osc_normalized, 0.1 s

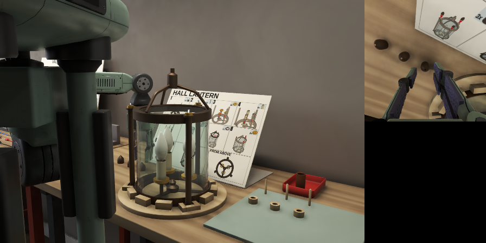R 692 -76 54, -1 0 -100, -15 -99 0, 38. Base. Camera -378 -348 367, 98 12 -18, 12 -99 0

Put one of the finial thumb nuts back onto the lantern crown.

[0.000, 0.000, 0.000, 0.000, 0.000, 0.000, 0.36, 0.000, 0.000, 0.000]
